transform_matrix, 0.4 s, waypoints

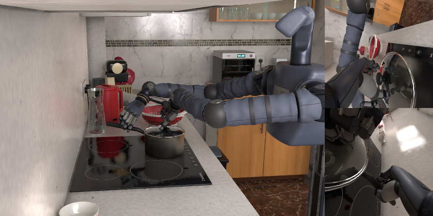R 658 -387 1007, 46 0 -89, 28 95 14, 8, tips 16 33 124, 22 54 125, 3 59 124, -12 59 121, -28 54 109. L 496 -336 1039, 50 -32 -81, 39 91 -12, 68, tips 15 -5 125, 21 -89 126, 4 -88 126, -12 -86 122, -28 -89 109. Camera 704 1278 1493, -12 -97 -23, -99 12 0
right matrix: -0.840 0.280 0.465 0.658 0.314 0.950 -0.005 -0.387 -0.443 0.142 -0.885 1.007; gripper: 0.008; thumb: 0.016 0.033 0.124; index: 0.022 0.054 0.125; middle: 0.003 0.059 0.124; ring: -0.012 0.059 0.121; little: -0.028 0.054 0.109
left matrix: -0.775 0.393 0.496 0.496 0.258 0.912 -0.319 -0.336 -0.577 -0.119 -0.808 1.039; gripper: 0.068; thumb: 0.015 -0.005 0.125; index: 0.021 -0.089 0.126; middle: 0.004 -0.088 0.126; ring: -0.012 -0.086 0.122; little: -0.028 -0.089 0.109

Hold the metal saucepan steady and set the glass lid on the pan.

right matrix: -0.839 0.284 0.465 0.657 0.317 0.948 -0.006 -0.387 -0.442 0.143 -0.885 1.009; gripper: 0.010; thumb: 0.016 0.032 0.124; index: 0.022 0.056 0.126; ring: -0.012 0.060 0.121; little: -0.028 0.056 0.109
left matrix: -0.774 0.393 0.496 0.492 0.258 0.912 -0.319 -0.333 -0.578 -0.119 -0.808 1.062; gripper: 0.090; thumb: 0.015 0.005 0.125; index: 0.021 -0.100 0.125; middle: 0.004 -0.100 0.125; ring: -0.012 -0.100 0.122; little: -0.028 -0.100 0.105
